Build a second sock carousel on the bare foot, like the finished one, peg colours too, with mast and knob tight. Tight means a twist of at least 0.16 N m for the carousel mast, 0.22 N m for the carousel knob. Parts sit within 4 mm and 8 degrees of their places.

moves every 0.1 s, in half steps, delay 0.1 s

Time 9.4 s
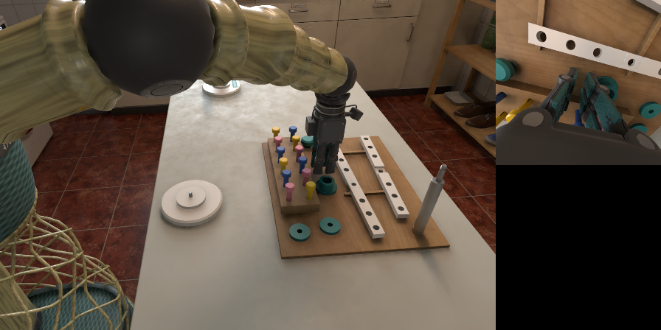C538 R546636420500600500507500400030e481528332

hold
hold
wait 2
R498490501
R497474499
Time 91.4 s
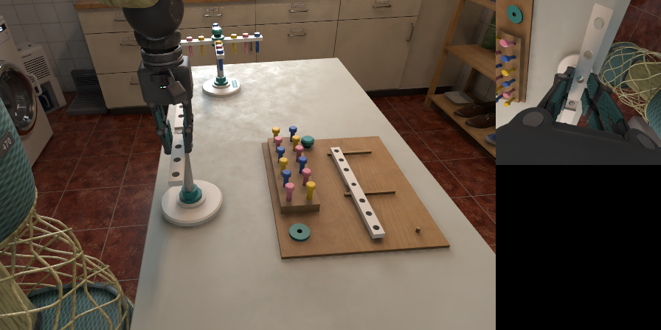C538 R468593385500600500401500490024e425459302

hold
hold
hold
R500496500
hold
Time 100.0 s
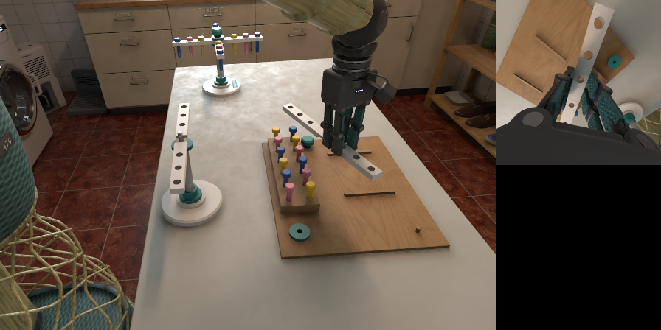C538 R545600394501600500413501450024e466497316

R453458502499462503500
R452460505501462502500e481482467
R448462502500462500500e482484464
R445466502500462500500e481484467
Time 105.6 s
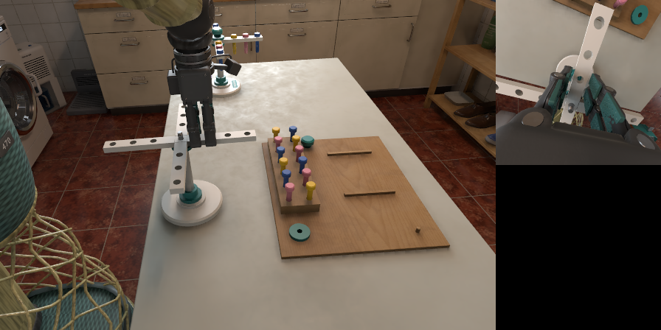C538 R478598398500600500511500401036e452486293

R500492500
R500472500
R502458499
R509454495
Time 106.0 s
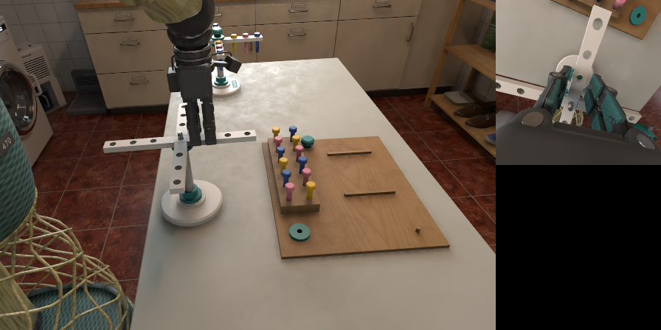C538 R478594397500600500511500401036e450484292

R527462487500500500518e491500480
R556476472500502500500e500514472
R578490459e507524473
R590502452500502500500e512530472
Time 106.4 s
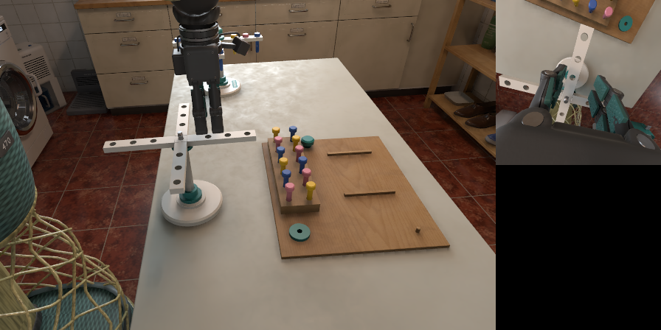C538 R484587394500600500511500401054e449484288

R590514452e517532478
R585528455499502498500e520534483
R576544460e524536490
R564564467499502498500e529540497
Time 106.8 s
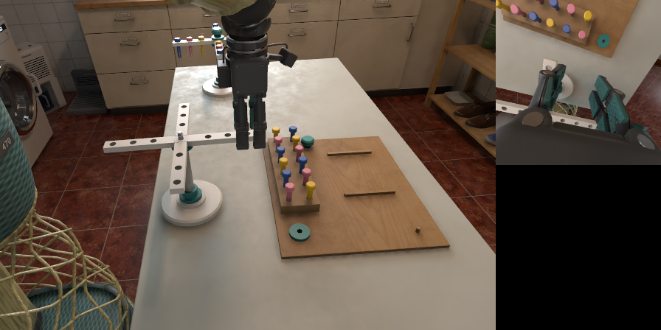C538 R504590384499600501509501400054e452491283

R556578472e531544501
R548588475499502498500e533546504
R544592477e534546506
R539592480e532546507
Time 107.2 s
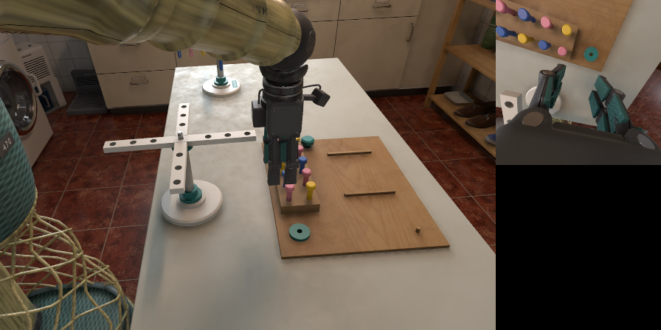C538 R517606377499600500508500400054e459501282

R532588484499502498500e530546508
R525578488
R520566491
R512552493
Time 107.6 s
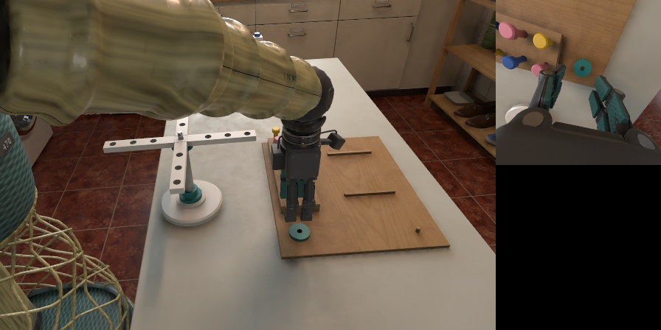C538 R525627372500600500507500400054e467513285

R507536496
R505524497e508518498
R503512501e505514497
R500506500e502506499
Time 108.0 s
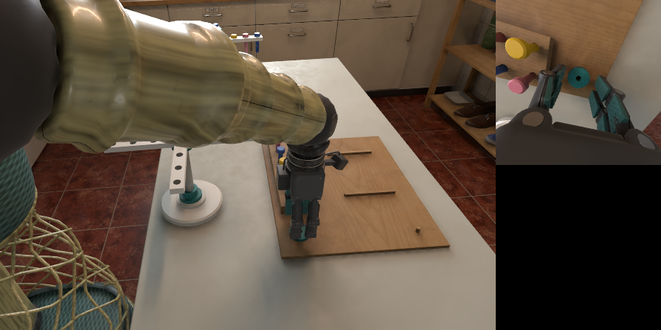C538 R527634372500600500507500400054e468516285

hold
R498500501
hold
hold
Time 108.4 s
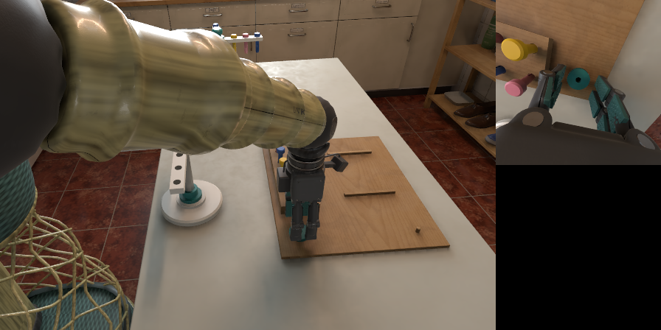C538 R527635372500600500507500400054e469516285

R500510500
R500518500
R500520500
R500516500
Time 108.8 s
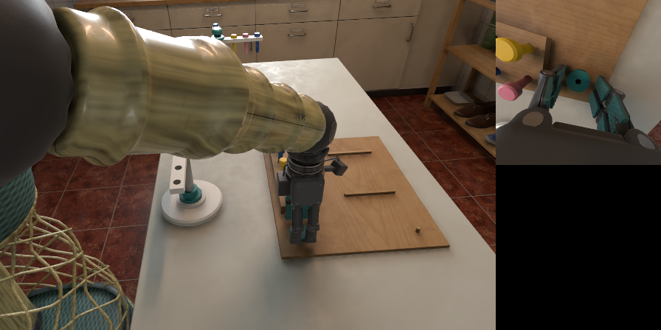C538 R527638371500600500507500400054e470518286

R498510501
hold
hold
R501498502500500500460
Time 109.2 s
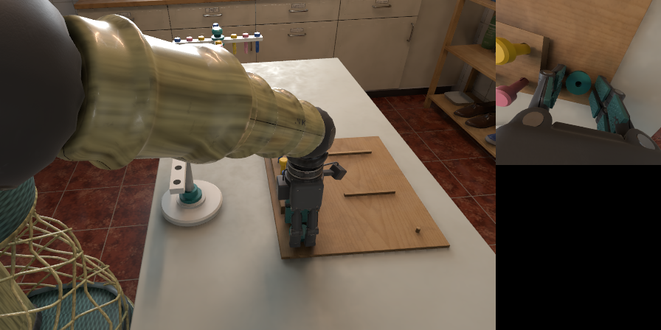C538 R527639372500600500507500400054e470518286

R501498502500500500460
R500500500500500500460
R498500501500500500490
R500500500500500500490
R500500500500500500490
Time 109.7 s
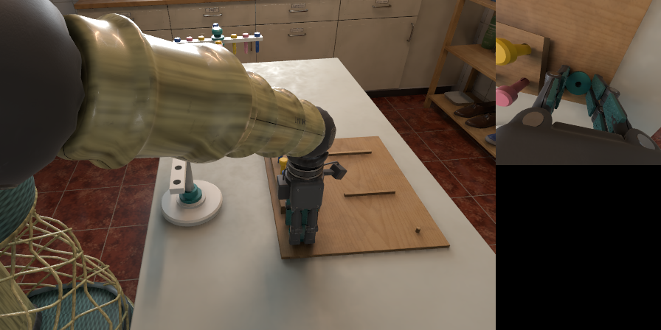C538 R527639372500600500507500400041e470518287

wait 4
R497480502
R493456504e487480489
R483428507e478466485
R469412511e471454487
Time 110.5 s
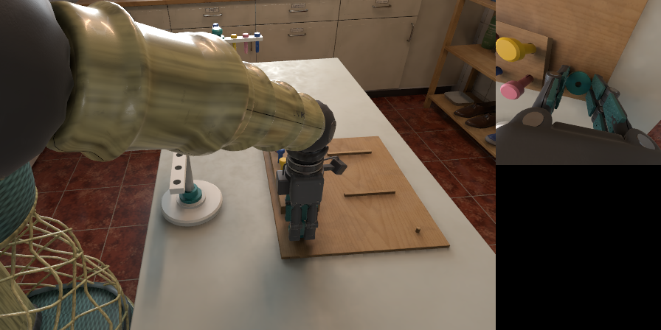C538 R526635372500600500507500400041e468516286

R461404516500502500500e467446487
R457404521e464444491
R450404522499502503500e464446493
R449406523499502503500e464450493
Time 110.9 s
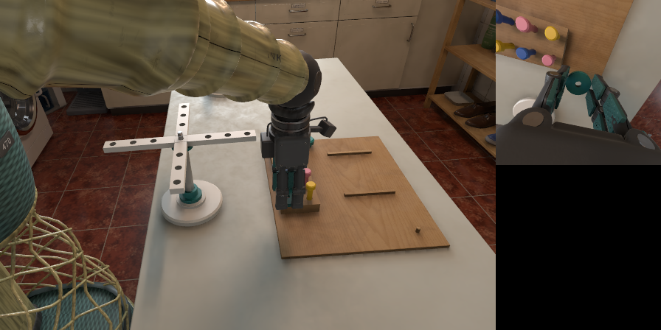C538 R517612376501600500506500400041e459501282

R444410523e464452493
R438416525501502502500e463452496
R428430531e466454501
R417448537498502501500e470458508
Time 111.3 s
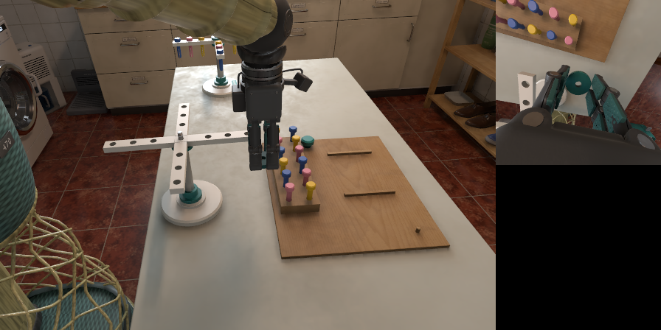C538 R504593381501600500504500400041e451490281

R411466538498502501500e475464512
R408476540501502502500e477466516
R409486539e481468518
R414496536e485474522
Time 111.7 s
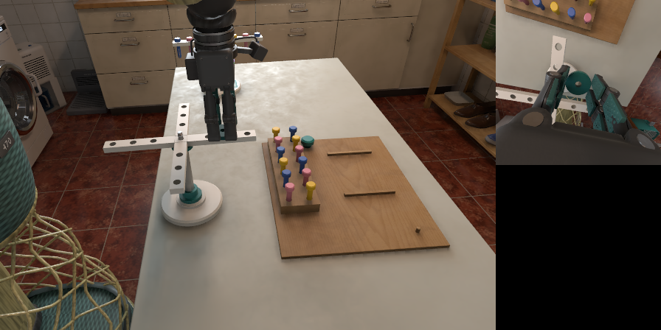C538 R484586389501600500503500400041e445482285

R429504532e490480522
R441510525e496486521
R457514518e498492517
R470514513e501496513
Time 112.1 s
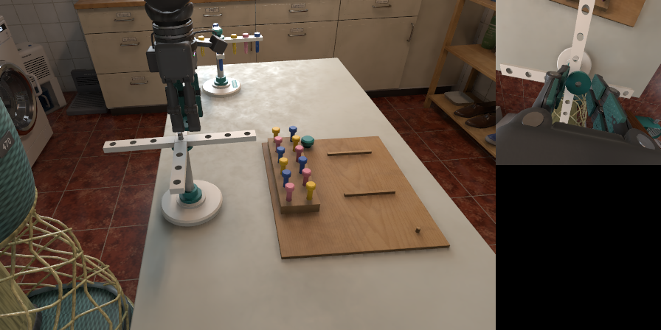C538 R471586395501600500503500400041e444479288

R483514507e505500509
R493510504e506502506
hold
R500502500
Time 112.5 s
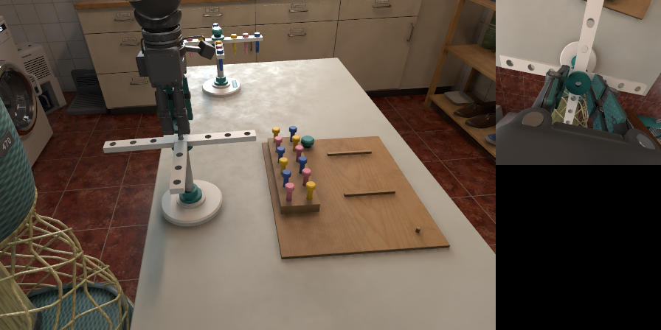C538 R467589396500600500503500400041e444478291

hold
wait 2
R501502502
R501504502
R500508500
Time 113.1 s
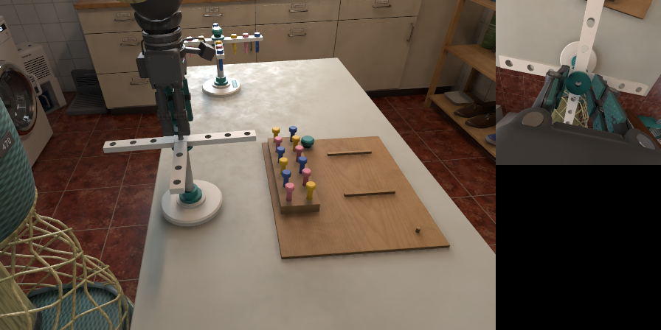C538 R467590396500600500503500400041e444479291

R500510500
R498510501
R498510501
R500510500
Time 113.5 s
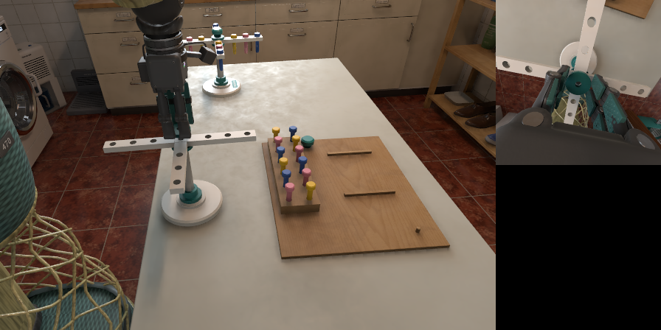C538 R467592396500600500503500400041e445479292

R500510500
R500510500
R498510501
R498510501
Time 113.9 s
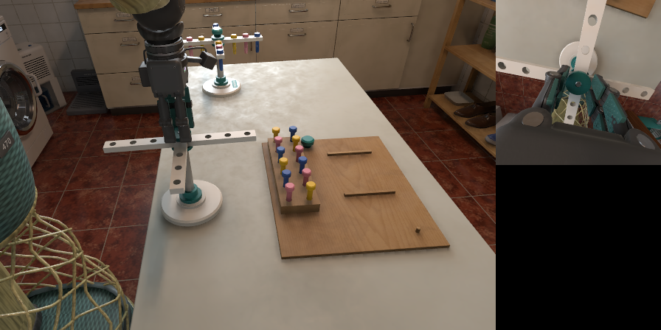C538 R467594396500600500503500400041e446479293

R500510500
R500506500
R500500500
hold
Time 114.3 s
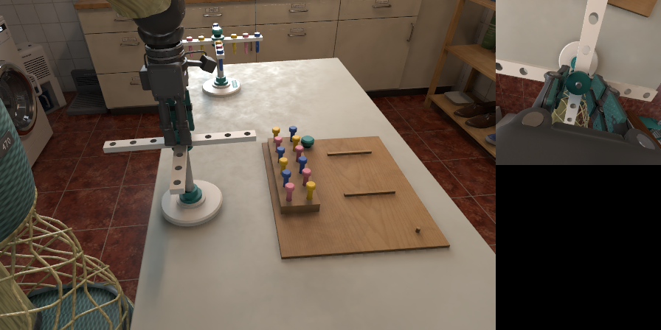C538 R467595396500600500503500400041e446479293

hold
hold
hold
hold
R500500500500500500513
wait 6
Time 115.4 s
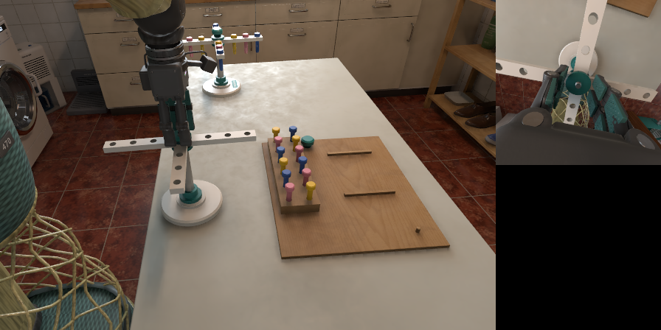C538 R467595396500600500503500400053e446479293

hold
R499496503
R498480501
R500460500500500500492
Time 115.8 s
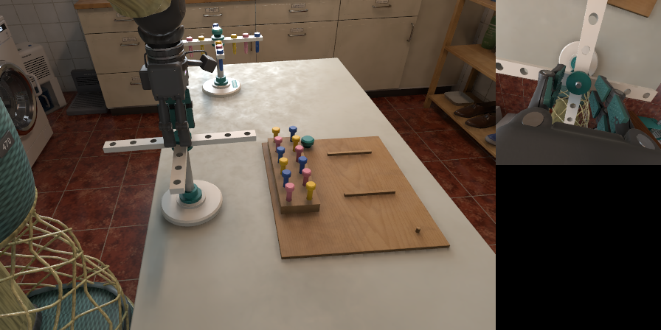C538 R467594396500600500503500400055e445479293

R504442502e480486486
R509436508e482488489
R522452517e496494505
R537474527e511502523
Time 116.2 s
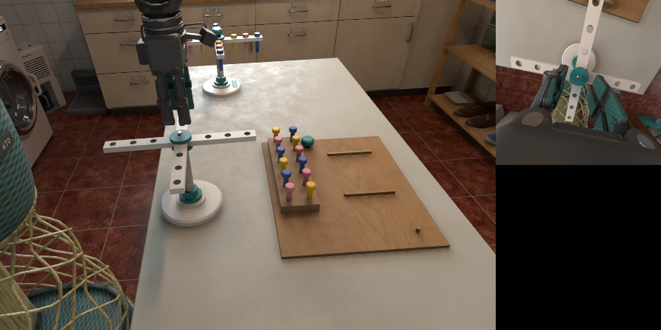C538 R468582397500600500503500400047e442476290

R557484543e526508540
R572486556e534514554
R580492562500498500500e539520563
R584502565e542526568
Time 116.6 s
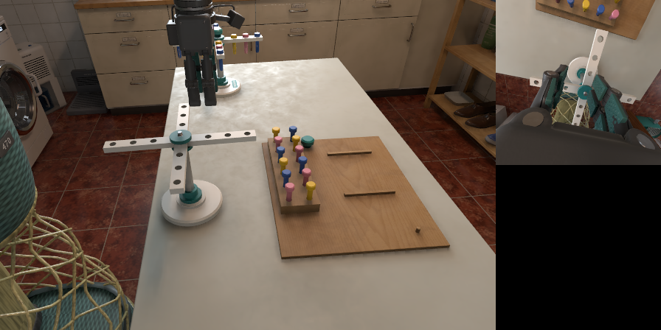C538 R484578409499600500504500400047e449479302

R586512564e543530570
R585522562501498497500e543534570
R582532561e543538570
R579540560e543544570
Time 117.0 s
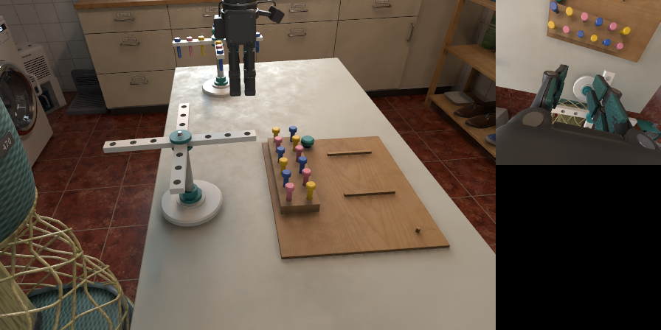C538 R500582421499600500505500400047e456485313

R577546557e543550570
R576552555499498498500e540556569
R575556553
R573558554501498497500
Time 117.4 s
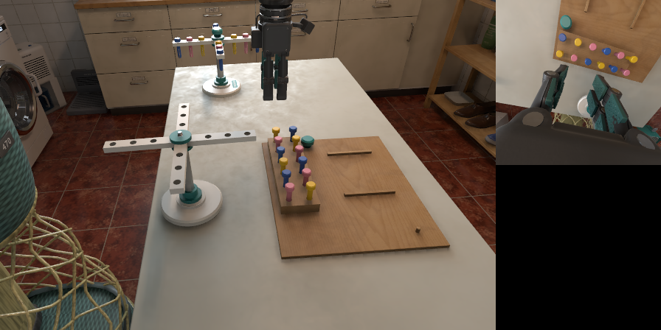C538 R519593435499600499505499400047e468499333

R571560554e532564567
R566560550e530568564
R560562544e524566558
R550564538501498497500
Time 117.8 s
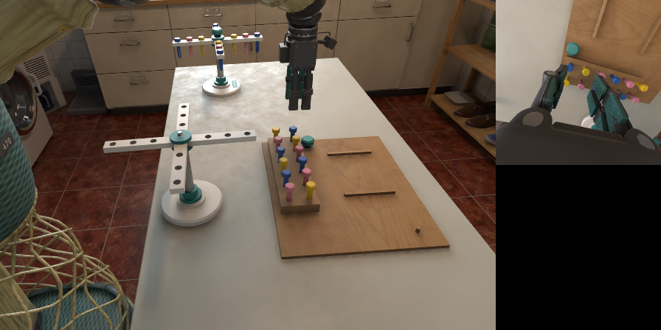C538 R534606446499600499506499400047e474514348

R538566529
R528568521
R519564512e513546518
R509558508
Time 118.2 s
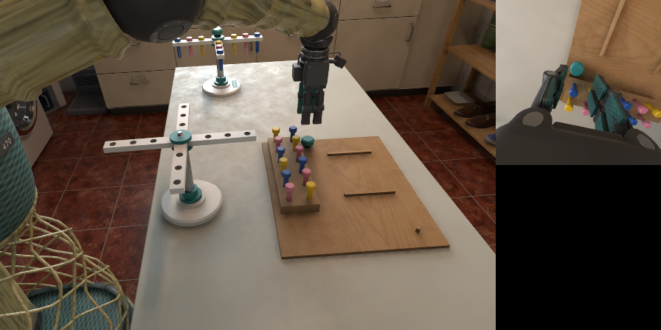C538 R541621451500600499507499400047e478526356

R504548502
R500536500
R499526498
R500516500
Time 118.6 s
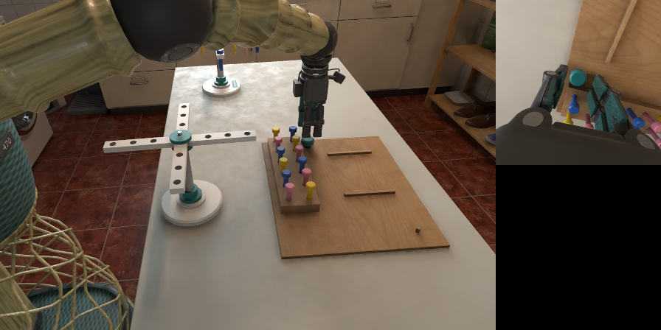C538 R541629451500600500507500400047e479529357

R500508500
hold
hold
hold
hold
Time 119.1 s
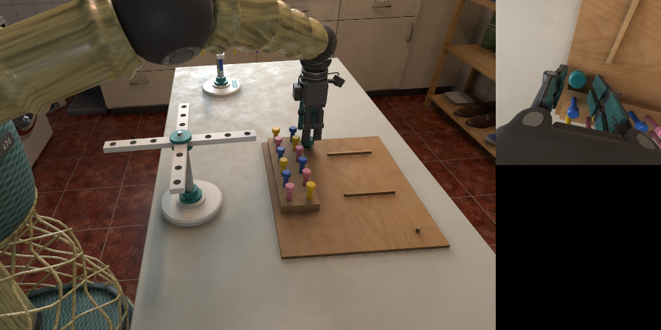C538 R541630451500600500507500400047e479530357

R503506501
R505514501
R504522502
R501526502
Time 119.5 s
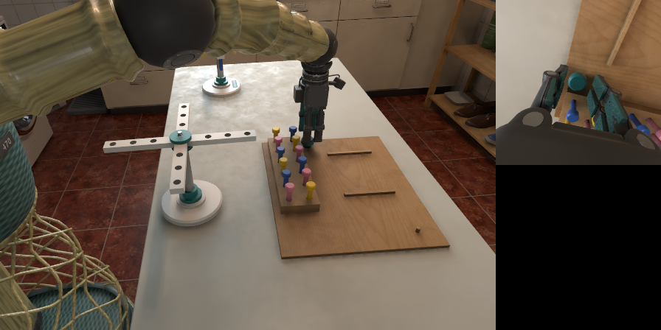C538 R542633451500600500507500400047e479532358

R500524500
R499518498e506516499
R499510498
hold
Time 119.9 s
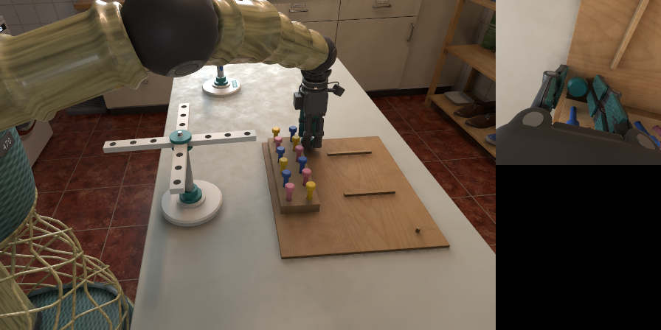C538 R542637451500600500507500400047e480535358

hold
R499498503500500500460
R500500500500500500460
R500500500500500500460
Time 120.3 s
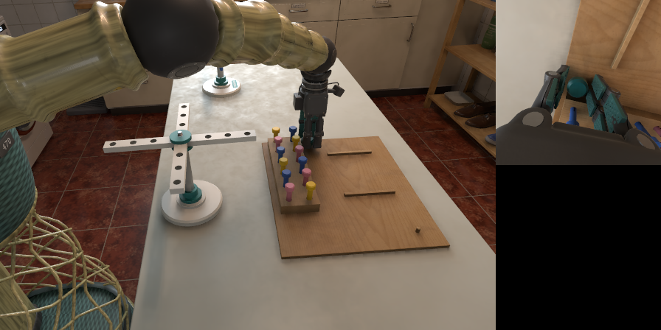C538 R542637451500600500507500400035e480535358

R500500500500500500490
R500500500500500500490
R500500500500500500490
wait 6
R499502498
hold
hold
R500482500
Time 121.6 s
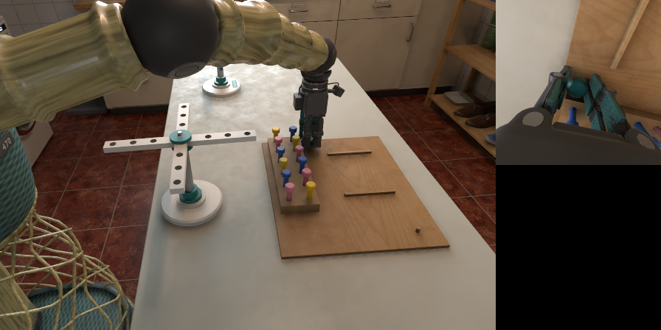C538 R542637451500600500507500400035e480535358

R500458500
R500432500
R495422499e492462486
R486426492501496502500
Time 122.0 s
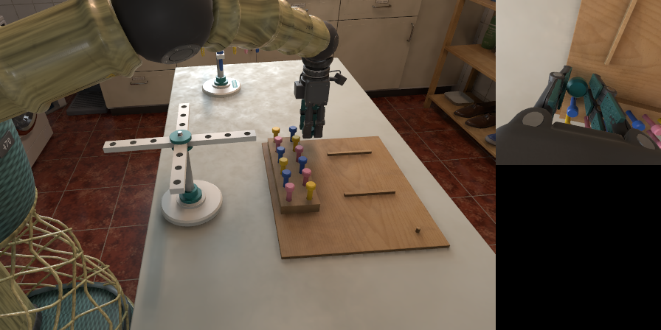C538 R542624451501600500507500400035e478528356

R476438482501490502500
R467448475500478500500
R462458474498468501500
R464468474498464501500e495474456
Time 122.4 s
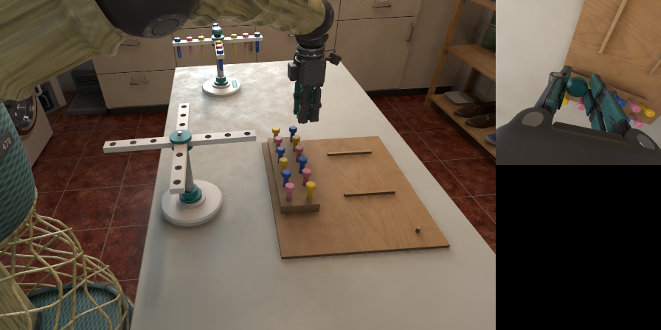C538 R535613446501600500522500403035e476518348

R468476477498464501500e498484457
R469478479499462503500
R469478479499462503500
R469478479500462500500
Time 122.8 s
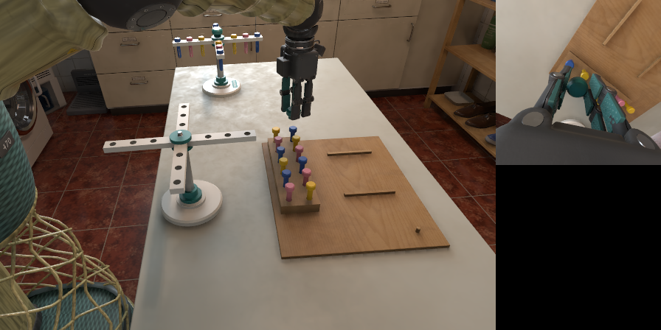C538 R528608441500600500549500413035e476514339

R471476478500464500500
R469478479500464500500e498492462
R469480479498462501500
R469478479499462503500
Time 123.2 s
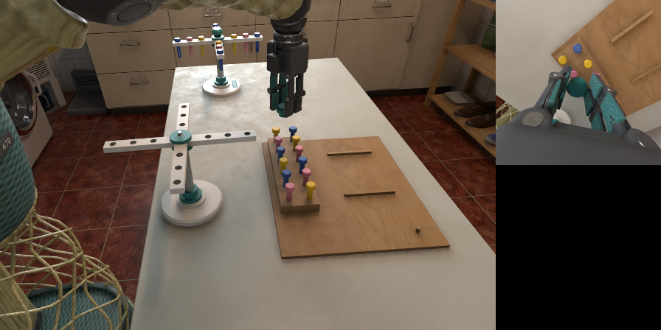C538 R521603436501600500572499430035e475511331

R469476479499464503500
R469478479500464500500e495492464
R469480479500462500500e497496463
R469480479500462500500e496496465
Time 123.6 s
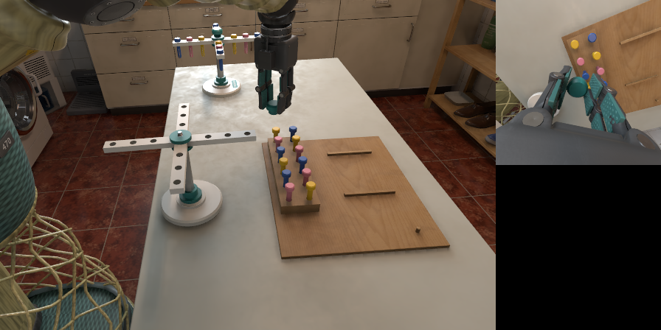C538 R515599432500600500587500450035e474509325

R469478479498464501500e494494466
R469478479498464501500e495496468
R469478479500462500500e494496466
R469480479501462502500e494496466
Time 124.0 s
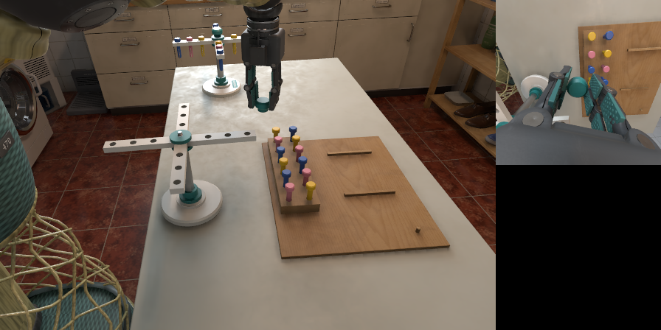C538 R509594428501600500597499477035e472508317

R469480479499464503500e495498468
R469480479498464501500e495498468
R468482477498462501500e494500466
R468482477500462500500e493500467
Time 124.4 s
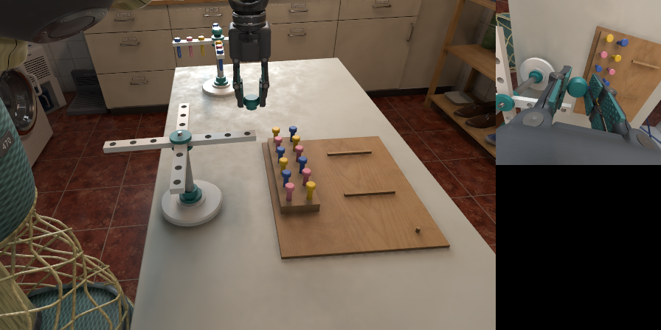C538 R501589422500600500600500509035e471507308

R466484478500464500500e494500469
R466486478498464501500e495502468
R466486478498462501500e495504468
R467488475500462500500
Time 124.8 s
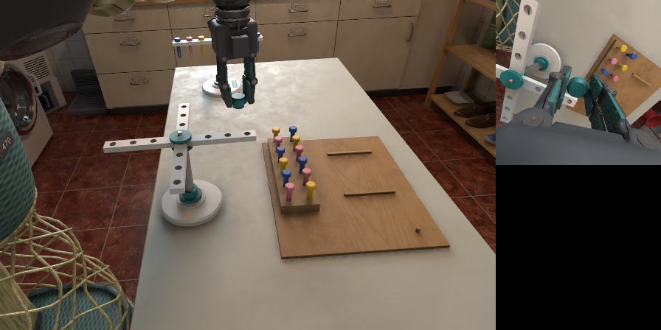C538 R493586417500600500593500537035e469507301

R465490476500464500500
R463490475499464503500
R459492473499464503500e494508466
R456494468500466500500e493512460
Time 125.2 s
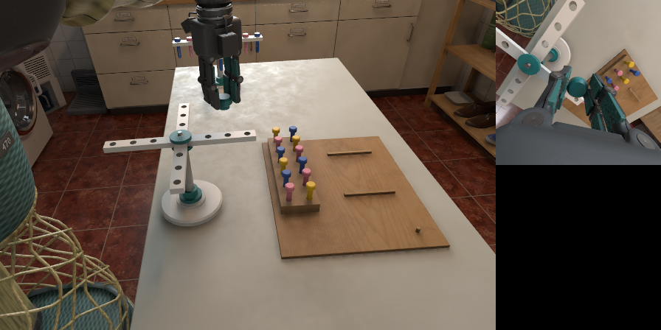C538 R485584411500600500579500561035e467508293

R452494465500470500500
R448496463498474501500
R444500463498480501500
R449506465498486501500e487504461
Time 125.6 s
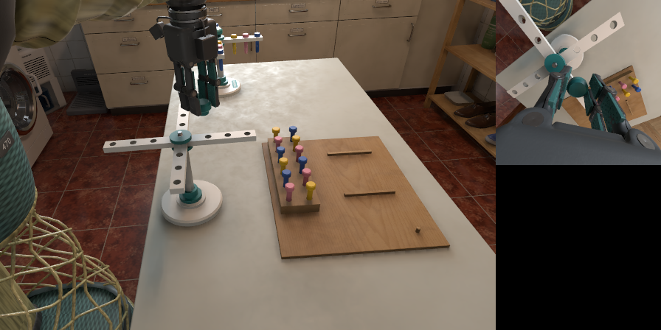C538 R474583403501600500565500576035e464508284

R457510470501492502500e491510468
R468514477501496502500e493508476
R478514485e496506486
R486512492
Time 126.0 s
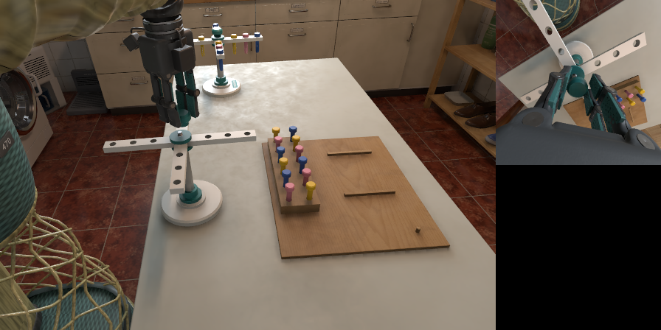C538 R466586397500600500562500578035e462510278

R494510497
R497506499
hold
hold
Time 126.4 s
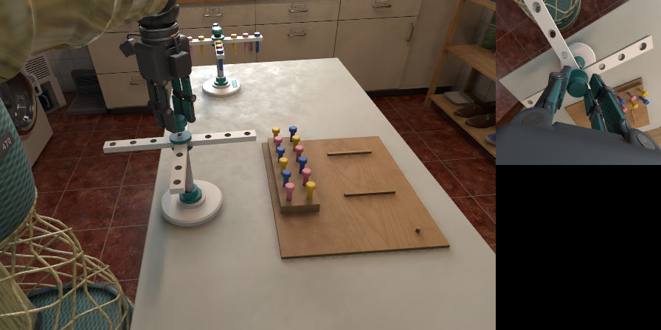C538 R466587397500600500562500578035e462510278

hold
R500502500
R498504501
R499506503
R499510503
R500512500
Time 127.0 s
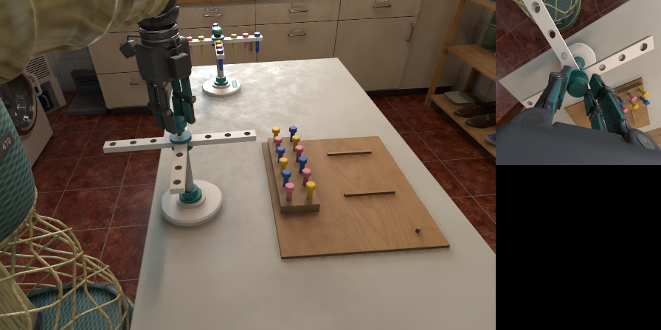C538 R465588397500600500562500578035e463510278

R500510500
hold
R498500501
hold
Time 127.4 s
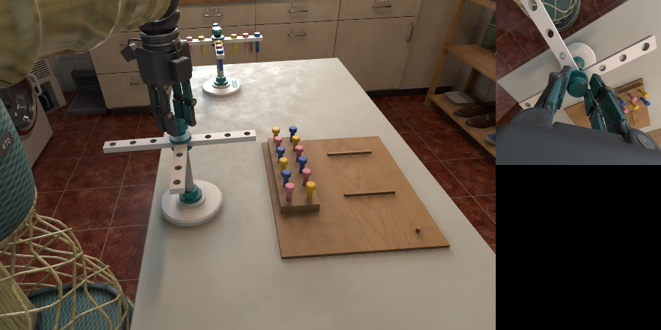C538 R466590397500600500562500578035e463511279

hold
hold
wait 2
R500500500500516500500
R500500500500532500500
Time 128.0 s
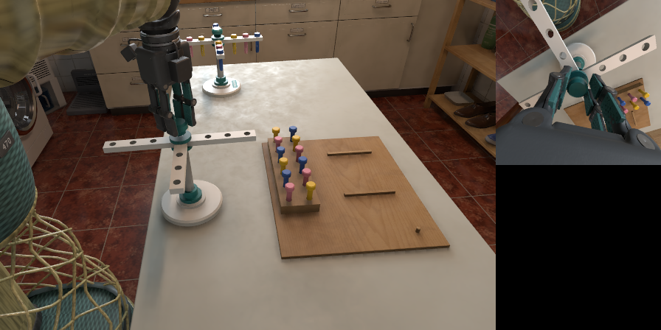C538 R466590397500600500562500578035e463511279

R500500500498536501500
R501500502498536501500e497488506
R500500500500538500500
R500500500500534500510
